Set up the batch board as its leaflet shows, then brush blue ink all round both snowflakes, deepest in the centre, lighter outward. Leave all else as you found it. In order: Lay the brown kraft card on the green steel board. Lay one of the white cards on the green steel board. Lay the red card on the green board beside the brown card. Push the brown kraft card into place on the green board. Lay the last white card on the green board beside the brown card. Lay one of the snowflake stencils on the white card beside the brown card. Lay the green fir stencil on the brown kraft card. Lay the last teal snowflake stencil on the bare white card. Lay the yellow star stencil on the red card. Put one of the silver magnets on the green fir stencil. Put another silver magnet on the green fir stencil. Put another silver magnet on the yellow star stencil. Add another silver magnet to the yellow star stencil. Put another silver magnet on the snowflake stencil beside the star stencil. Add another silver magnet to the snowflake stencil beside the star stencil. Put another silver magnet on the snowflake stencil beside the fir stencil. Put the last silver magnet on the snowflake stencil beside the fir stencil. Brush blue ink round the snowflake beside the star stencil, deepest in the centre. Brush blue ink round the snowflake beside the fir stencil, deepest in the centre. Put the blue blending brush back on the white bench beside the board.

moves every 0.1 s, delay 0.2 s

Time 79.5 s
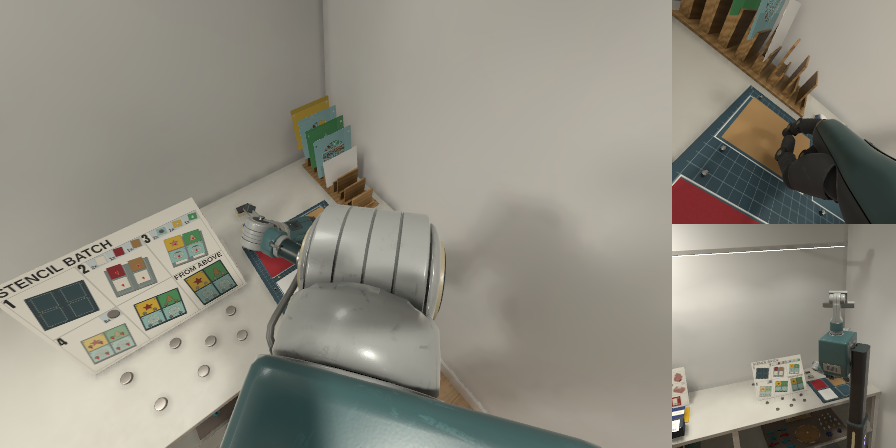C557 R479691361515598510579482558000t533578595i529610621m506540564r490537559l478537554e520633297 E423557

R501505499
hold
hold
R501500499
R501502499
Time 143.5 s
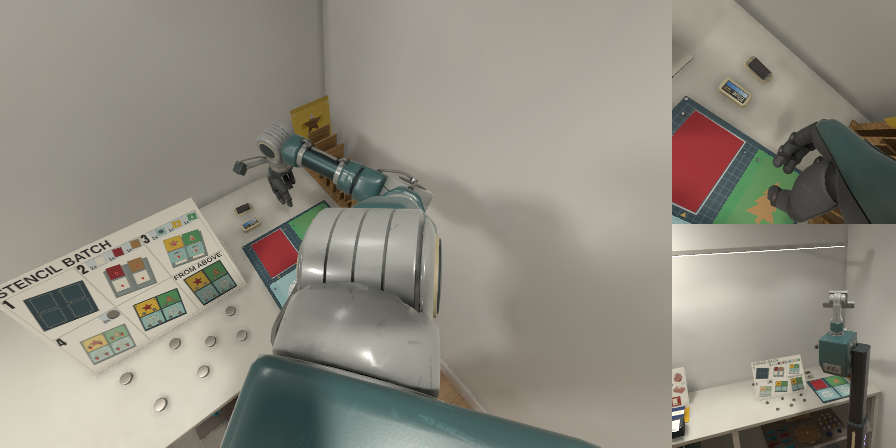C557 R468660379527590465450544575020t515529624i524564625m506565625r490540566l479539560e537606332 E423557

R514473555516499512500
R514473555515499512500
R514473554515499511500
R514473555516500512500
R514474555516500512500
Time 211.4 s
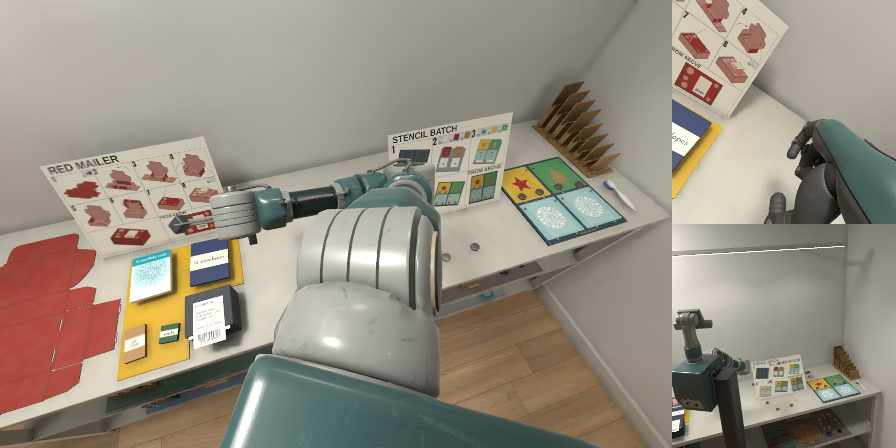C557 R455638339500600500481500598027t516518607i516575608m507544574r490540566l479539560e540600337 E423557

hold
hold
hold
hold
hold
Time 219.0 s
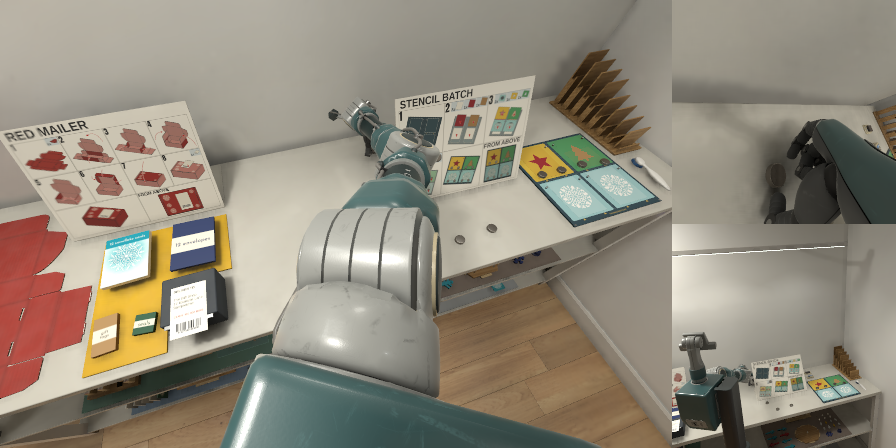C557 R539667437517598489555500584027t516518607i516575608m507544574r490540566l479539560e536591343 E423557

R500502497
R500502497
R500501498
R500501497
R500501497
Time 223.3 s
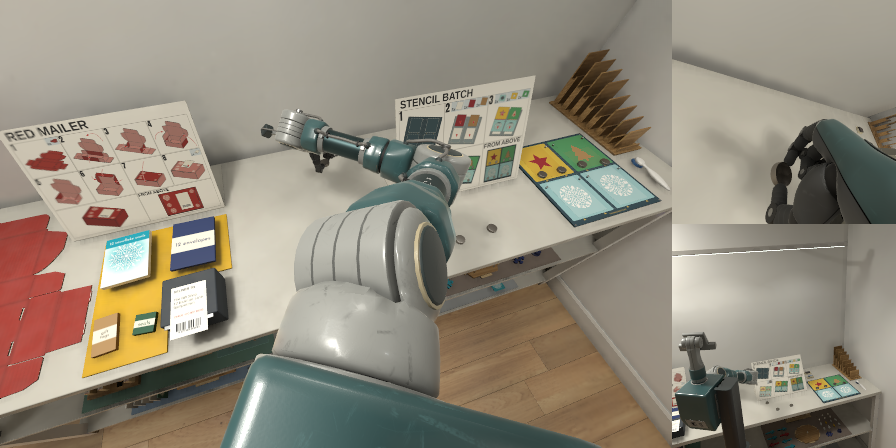C557 R496647396519598493540499592013t517527607i518564608m507545564r490541558l478541552e550592336 E423557

R473501436499481500500e504502496
R473502437499481500500e499502500
R474501440499482500500e494502503
R476501446499484500500e490503505
R481500457499488501500e490504503
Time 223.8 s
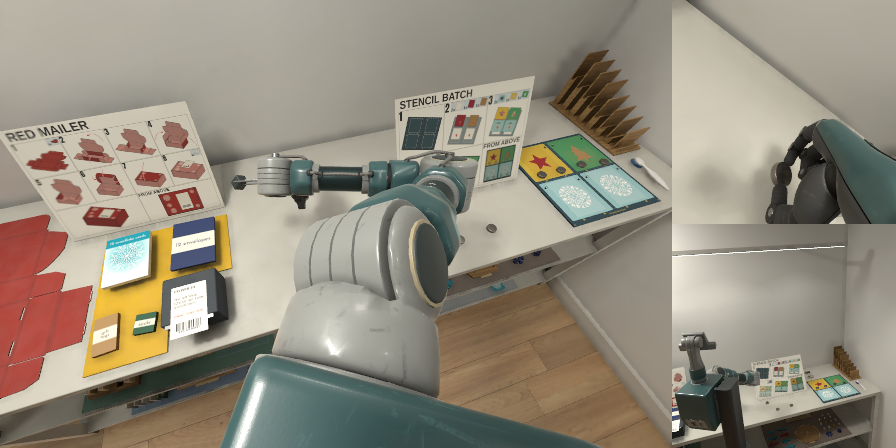C557 R483647365521598499508499600013t517527607i518564608m507545564r490541558l478541552e553593333 E423557

R487501470499492501500e492504502
R493501485499496500500
R497500495500498500500
hold
hold
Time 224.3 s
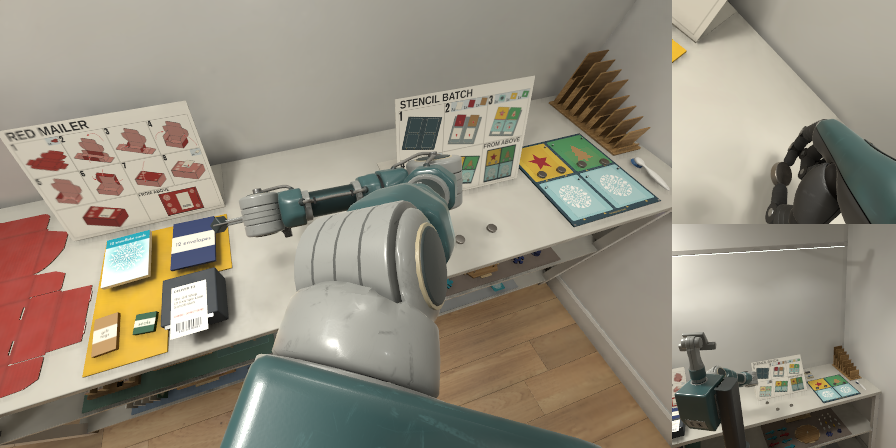C557 R474647347521598502490500599013t517527607i518564608m507545564r490541558l478541552e549595335 E423557

hold
hold
R500500499
R500502500
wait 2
Rt499502498i501495498r500501499
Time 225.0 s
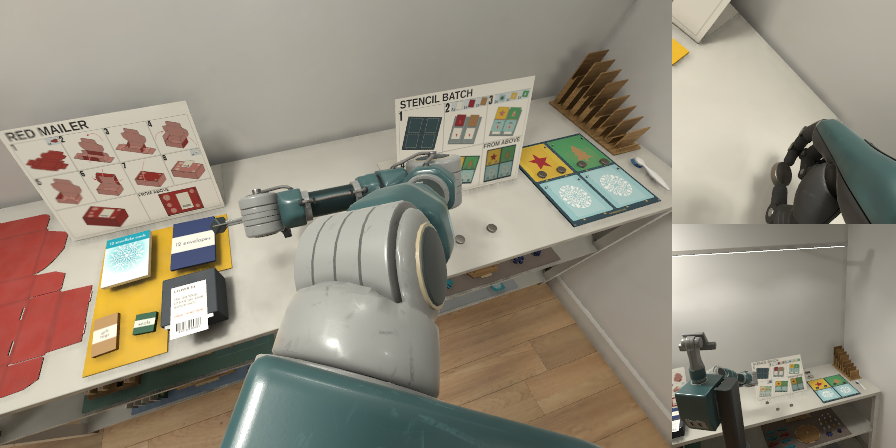C557 R474647347520598502489500599013t517527607i518564608m507545564r490541558l478541552e549595335 E423557

hold
hold
B499499496
B496498486
R500499499 B492496472
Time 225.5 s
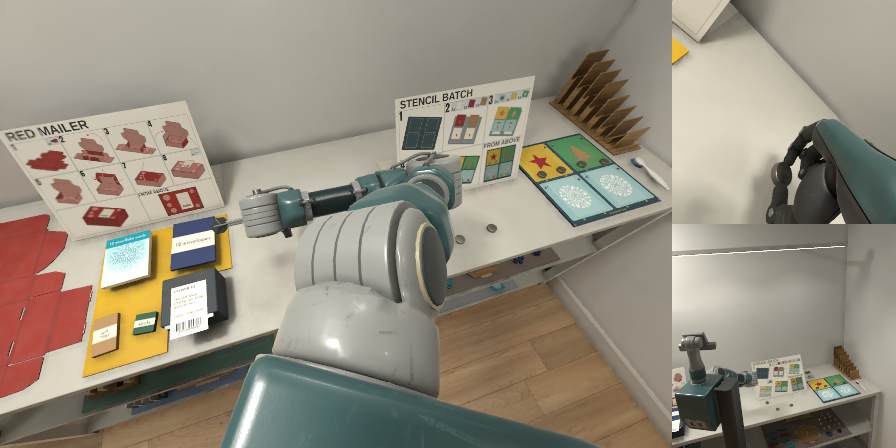C557 R474647347520598502489500599013t517527606i518565608m507545564r490542557l478541552e549595335 E423557

B487494459
B484492447
B481491437
B478490428
B476490423
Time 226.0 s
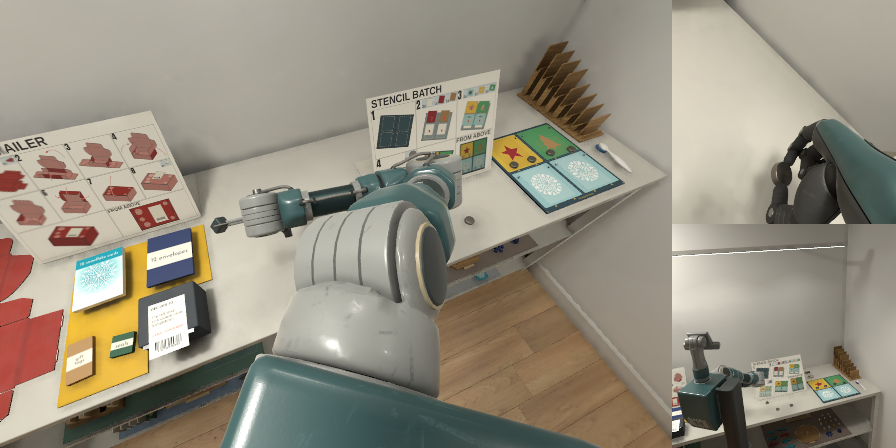C557 R475647348521598502489500599013t517527606i518565608m507545564r490542557l478541552e550595335 E423557

B475489419
B475489418
B475489418
B476490422
B478491427
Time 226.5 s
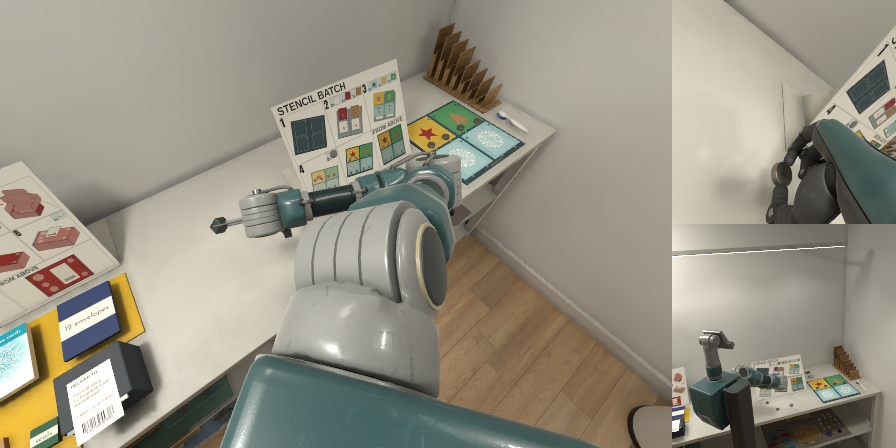C557 R474647347521598502489500599013t517527606i518565608m507545564r490542557l478541552e553595335 E423557

B481492435
B484493444
B487494456
B490495469
B495497482
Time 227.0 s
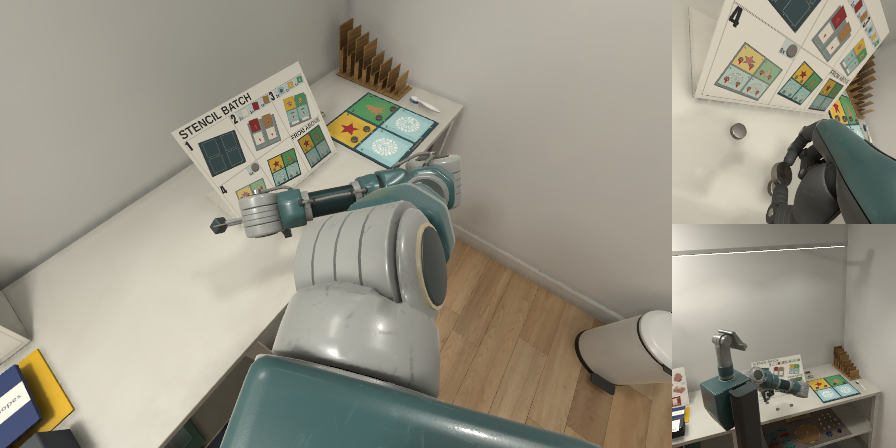C557 R474647347520598502489500599013t517527606i518565608m507545564r490542557l478541552e548595335 E423557

B498498493
B500496499
B499490499
B498484497
B496478495
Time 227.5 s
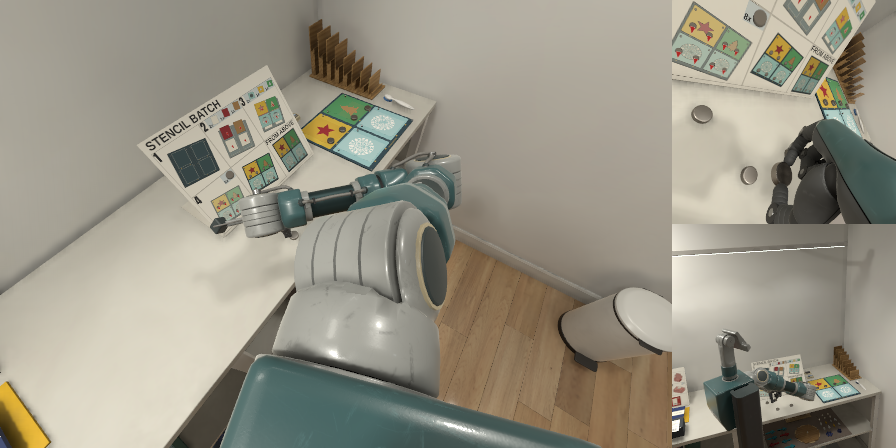C557 R474647347520598502489500599013t517527606i518565608m507545564r490542557l478541552e549595336 E423557

B495473494
B495468493
B495463492
B494459491
B493455490
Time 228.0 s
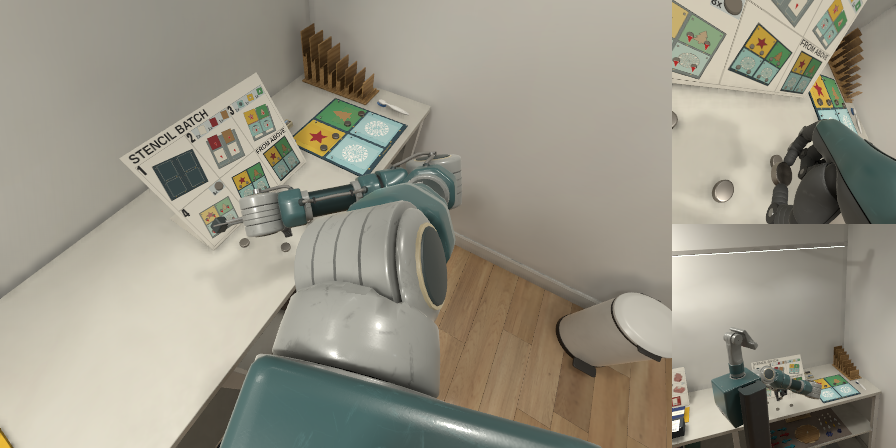C557 R474647348521598502489500599013t517527606i518565608m507545564r490542557l478541552e549595336 E423557

B492453489
B492450489
B491448488
B491446488
R500500499 B491445487
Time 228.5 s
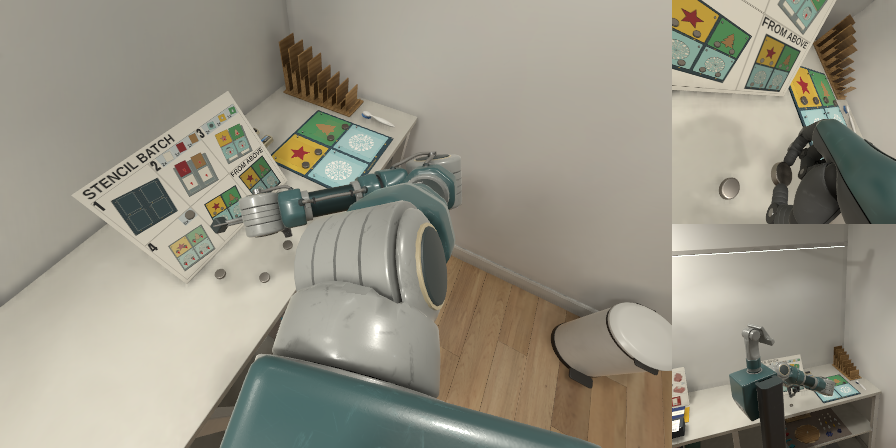C557 R474647348521598502489500599013t517527606i518565608m507545564r490542557l478541552e549595335 E423557

B492445488
B491445488
B491447488
B491448488
B492450489
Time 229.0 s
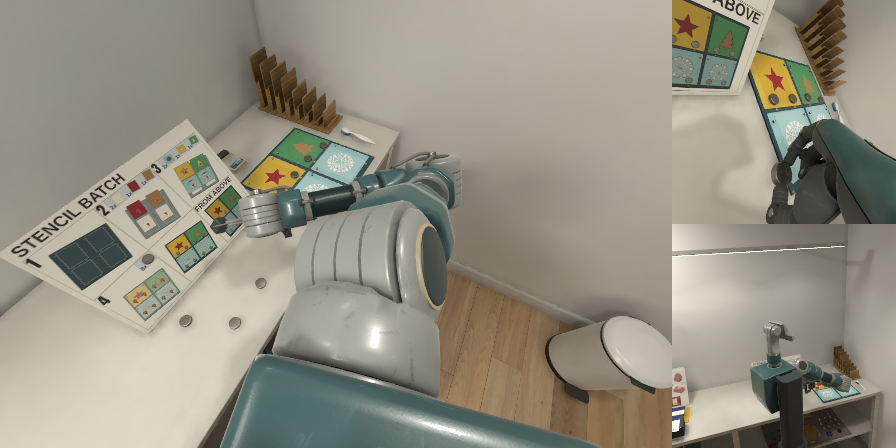C557 R474647347521598502489500599013t517527606i518565608m507545564r490542557l478541552e549595335 E423557

B493452490
B494456490
B494460491
B494464492
B495469493
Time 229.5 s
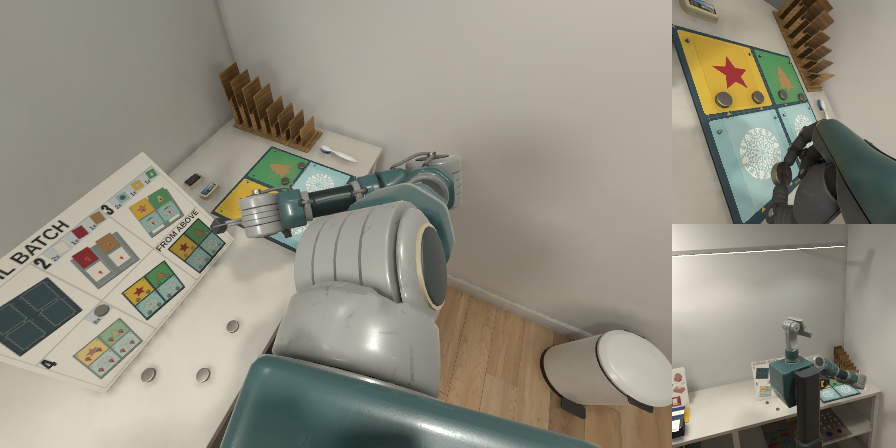C557 R474647347520598502489500599013t517527606i518565608m507545564r490542557l478541552e549595335 E423557

B496474494
B497479495
B497484497
B498490498
hold
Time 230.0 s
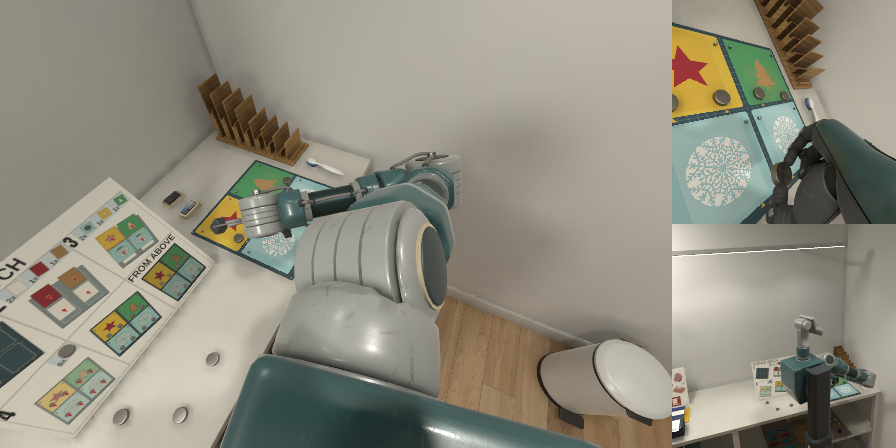C557 R474647347520598502489500599013t517527606i518565608m507545564r490542557l478541552e549595335 E423557

hold
hold
hold
hold
hold
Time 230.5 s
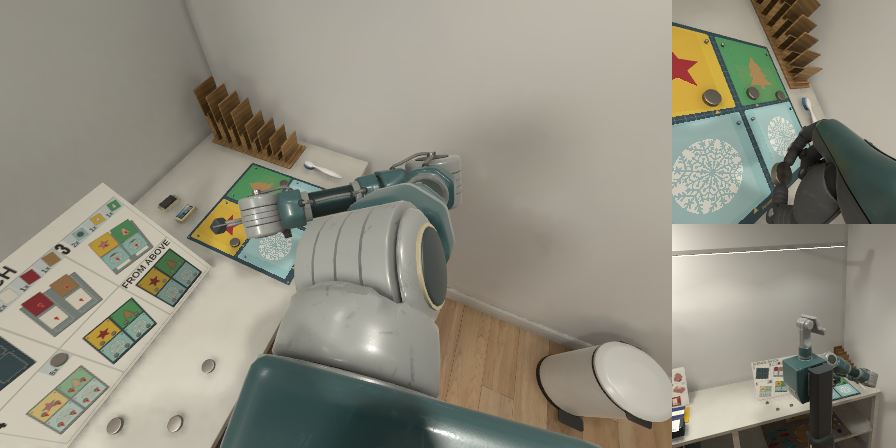C557 R474647347520598502489500599013t517527606i518565608m507545564r490542557l478541552e549595335 E423557

hold
hold
E502500
E519500
E548500
E579500
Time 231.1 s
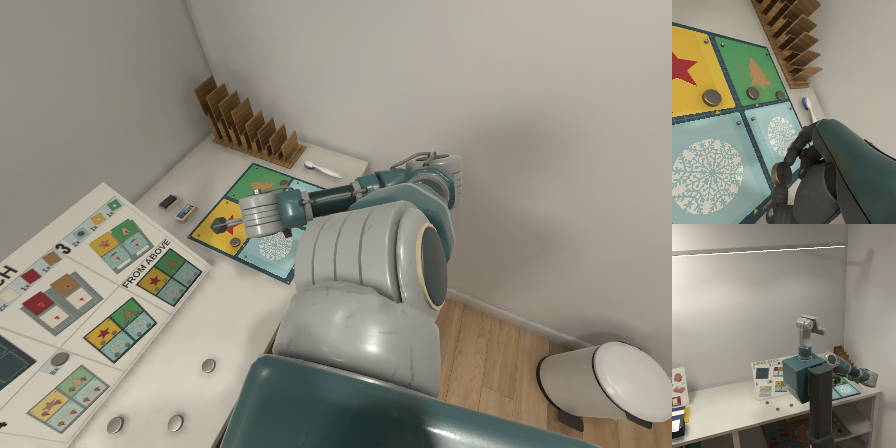C557 R475647347521598502489500599013t517527606i518565608m507545564r490542557l478541552e549595335 E424557

E597501
E593501
E567501
hold
hold
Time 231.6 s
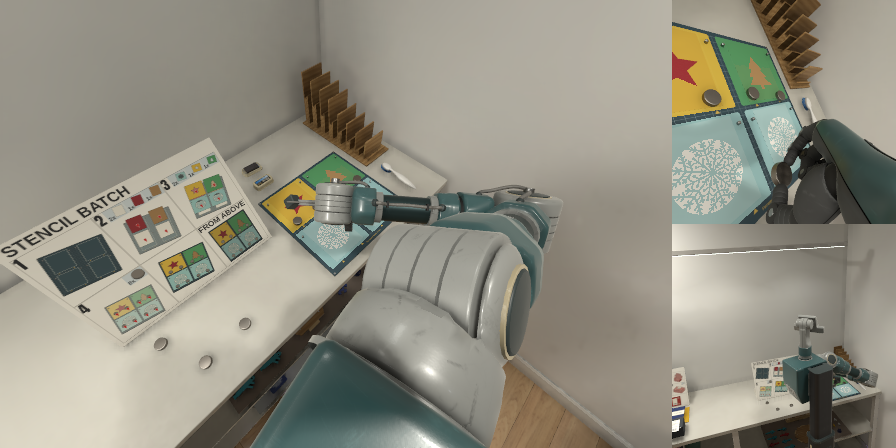C557 R515647350520598495524500597013t517527606i518565608m507545564r490542557l478541552e581595313 E443557

hold
hold
hold
hold
R504509494500498500500
R508518489500496500500
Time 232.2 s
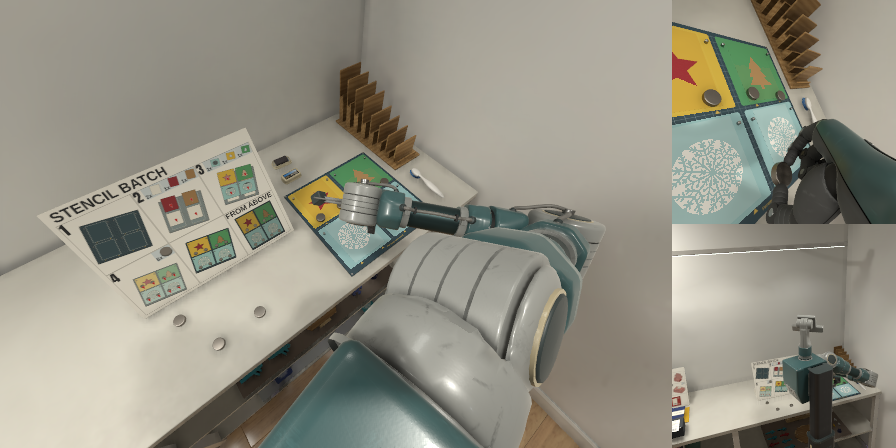C557 R530647348519598493536500593013t517527606i518565608m507545564r490542557l478541552e591595303 E451557

R510524486500495500500
R508525488500496500500
R504524493e503501493
R501521497
R499512500
